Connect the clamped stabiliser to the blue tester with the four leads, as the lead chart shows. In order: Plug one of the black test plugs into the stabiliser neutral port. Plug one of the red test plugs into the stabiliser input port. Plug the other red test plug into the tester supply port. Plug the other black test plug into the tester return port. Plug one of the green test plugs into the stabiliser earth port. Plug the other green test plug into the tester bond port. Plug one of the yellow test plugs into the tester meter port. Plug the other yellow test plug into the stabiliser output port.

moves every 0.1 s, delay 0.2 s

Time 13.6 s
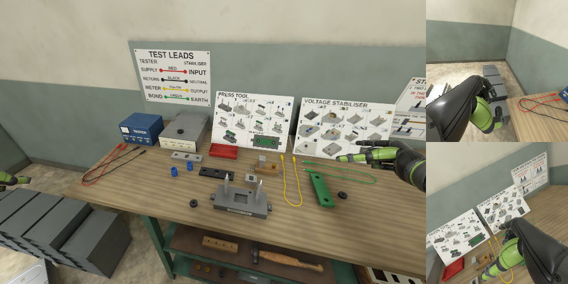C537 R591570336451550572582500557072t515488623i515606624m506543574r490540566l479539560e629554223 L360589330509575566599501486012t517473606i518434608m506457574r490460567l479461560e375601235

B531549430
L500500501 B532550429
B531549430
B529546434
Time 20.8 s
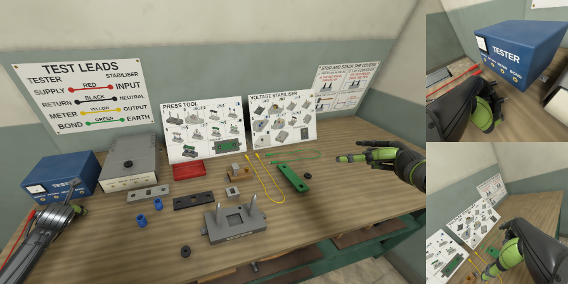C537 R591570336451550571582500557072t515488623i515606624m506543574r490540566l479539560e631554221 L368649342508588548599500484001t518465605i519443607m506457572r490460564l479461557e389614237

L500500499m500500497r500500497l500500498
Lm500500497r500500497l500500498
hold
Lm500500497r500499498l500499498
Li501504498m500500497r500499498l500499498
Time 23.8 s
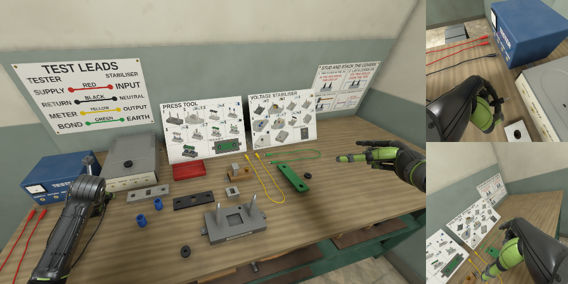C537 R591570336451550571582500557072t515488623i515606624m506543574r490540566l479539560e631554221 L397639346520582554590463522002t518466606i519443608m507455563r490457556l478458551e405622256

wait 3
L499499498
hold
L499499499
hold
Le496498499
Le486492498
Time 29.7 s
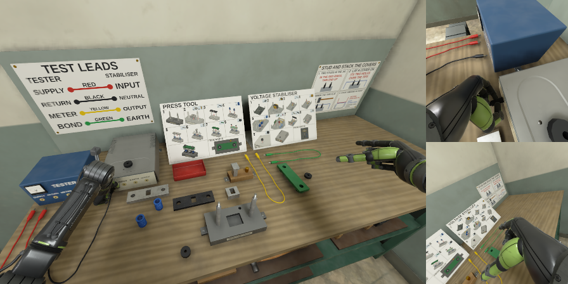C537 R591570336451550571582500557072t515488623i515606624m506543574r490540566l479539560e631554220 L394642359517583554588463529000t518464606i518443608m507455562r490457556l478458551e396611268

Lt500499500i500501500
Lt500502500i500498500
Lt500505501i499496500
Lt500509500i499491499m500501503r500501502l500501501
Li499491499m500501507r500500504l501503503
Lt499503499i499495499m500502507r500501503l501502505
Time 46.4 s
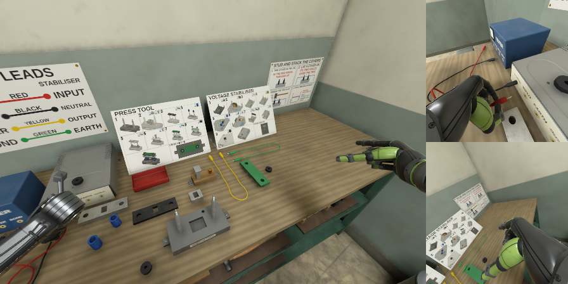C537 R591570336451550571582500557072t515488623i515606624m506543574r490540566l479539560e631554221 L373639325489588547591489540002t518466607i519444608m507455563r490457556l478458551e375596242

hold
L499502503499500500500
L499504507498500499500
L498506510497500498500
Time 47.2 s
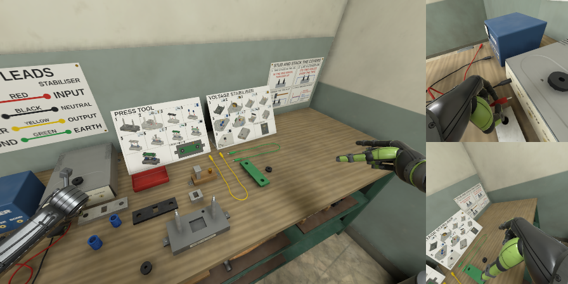C537 R591570336451550571582500557072t515488623i515606624m506543574r490540566l479539560e631554221 L371642331491590543591489541002t518466607i519444608m507455563r490457556l478458551e377599248

L497498507
L497498506
L497499505
L498499504t501495498
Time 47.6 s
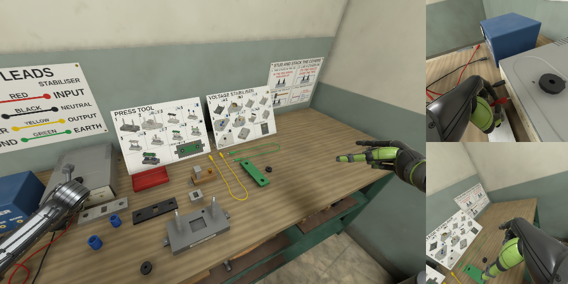C537 R591570336451550571582500557072t515488623i515606624m506543574r490540566l479539560e631554221 L370642334491590543591489541002t518466607i519444608m507455563r490457556l478458551e378600250

L499500504t502494497i502507496
Lt502493496i502508495
Lt502492496
Lt502491496i501510494
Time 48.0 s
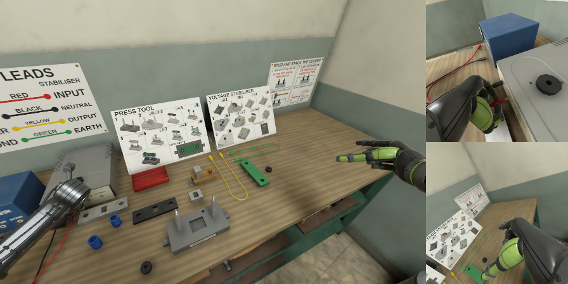C537 R591570336451550571582500557072t515488623i515606624m506543574r490540566l479539560e631554221 L369642336491590543591489541002t518466606i519444608m507455563r490457556l478458551e378600252

Lt502490495i501511493
hold
L499499499i502509494
Lt501494497i501506496
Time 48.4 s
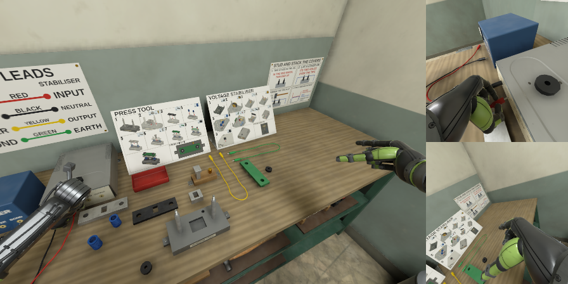C537 R591570336451550571582500557072t515488623i515606624m506543574r490540566l479539560e631554221 L369642336491590543591489541002t518466607i519444608m507455563r490457556l478458551e379600252

Lt501493497i501507496
Lt501489495i502510494
Li502511493
L500499500t502488494
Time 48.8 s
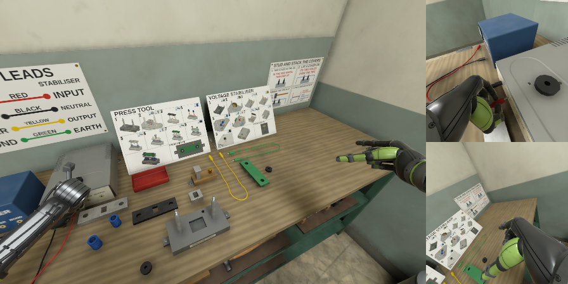C537 R591570336451550571582500557072t515488623i515606624m506543574r490540566l479539560e631554221 L369642336491590543591489541002t518466607i519444608m507455563r490457556l478458551e379600252

Li502512493
L500499502t502486493i501514491
L500499503t502485492i501515490
Lt503486493i503513492
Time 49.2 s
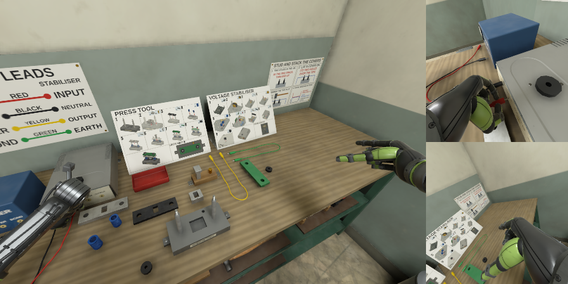C537 R591570336451550571582500557072t515488623i515606624m506543574r490540566l479539560e631554221 L369642336491590543591489541002t518466607i519444608m507455563r490457556l478458551e379600252

Lt503483491i504515490
L498499501t503481489i504517488
Lt503478487i504519486
Lt504476484i505521484
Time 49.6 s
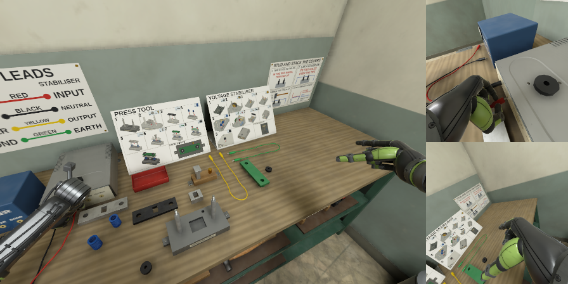C537 R591570336451550571582500557072t515488623i515606624m506543574r490540566l479539560e631554221 L369642336491590543591489541002t518466607i519444608m507455563r490457556l478458551e379600253

Lt504475483i506522482
hold
hold
hold
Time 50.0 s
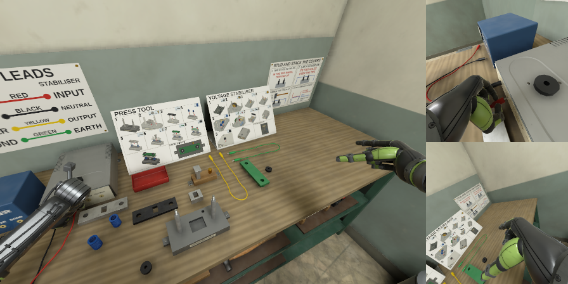C537 R591570336451550571582500557072t515488623i515606624m506543574r490540566l479539560e631554221 L369642337491590543591489541002t518466607i519444608m507455563r490457556l478458551e379600253

L498498503
L497498504
L497498505e499497505
L496498507
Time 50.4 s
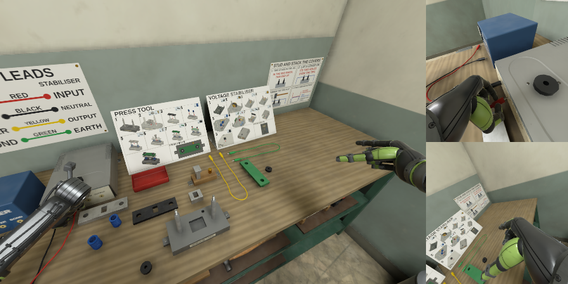C537 R591570336451550571582500557072t515488623i515606624m506543574r490540566l479539560e631554221 L369642337491590543591489541002t518466607i519444608m507455563r490457556l478458551e379600253

L496497508
L497498507
L497498507
L497498507
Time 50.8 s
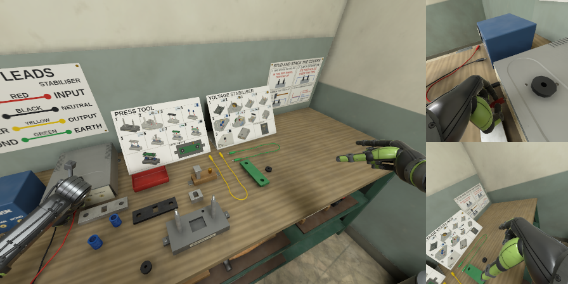C537 R591570336451550571582500557072t515488623i515606624m506543574r490540566l479539560e630554222 L368642338491590542591490541001t517465607i518444608m507455563r490457556l478458551e379599255

hold
L498499506
hold
hold
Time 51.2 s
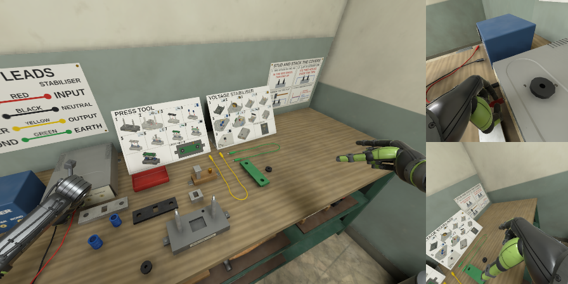C537 R591570336451550571582500557072t515488623i515606624m506543574r490540566l479539560e631554222 L368642339491590542591490541001t517465606i518443608m507455563r490457556l478458551e379600255

L498497507499500499500
L497495509497500498500
L497494509
L499495507498500499500
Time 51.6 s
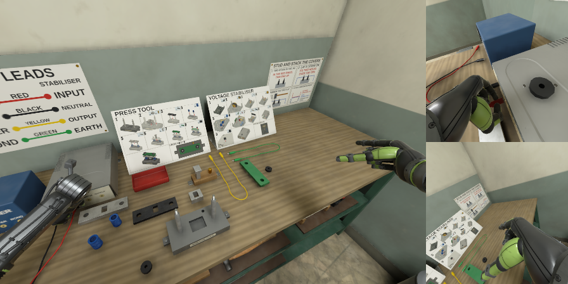C537 R591570336451550571582500557072t515488623i515606624m506543574r490540566l479539560e631554222 L368642339492591541590489542001t517465606i518443608m507455563r490457556l478458551e379600256

L500495506500499500500
L501497507502498501500
L502498507504498502500
L502500506505499502500
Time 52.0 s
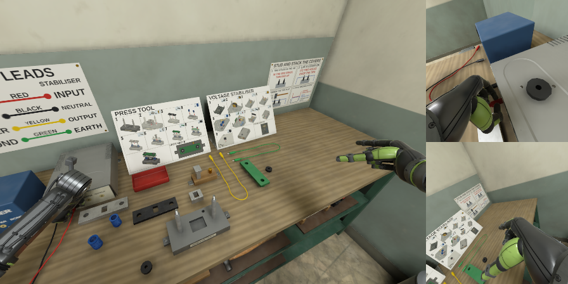C537 R591570336451550571582500557072t515488623i515606624m506543574r490540566l479539560e631554222 L368642340492592538589490544001t516464606i518443609m507455563r490457556l478458551e381600259

L501502506506501502500
L500503505505502502500t506478485i506524481
L499503505504503501500
L497504504502503501500
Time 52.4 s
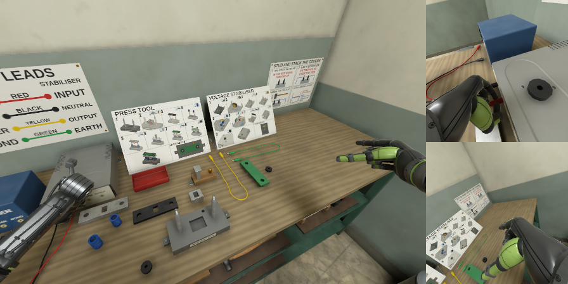C537 R591570336451550571582500557072t515488623i515606624m506543574r490540566l479539560e631554222 L368642340489589544589490544000t516464605i518442609m507455563r490457556l478458551e380601257

L496503504501504500500
L495501504499504499500
L495499505497503499500
L495498505496502498500
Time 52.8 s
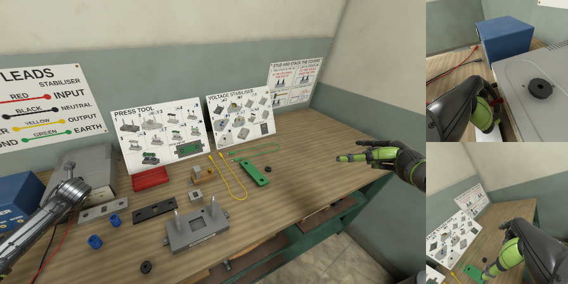C537 R591570336451550571582500557072t515488623i515606624m506543574r490540566l479539560e630554222 L367642340491588546591489539001t517464606i518443609m507455563r490457556l478458551e378600254

L496497506498500499500
L498497507499498500500
L499498507500498500500
L499499507501499500500t507477486i506524480
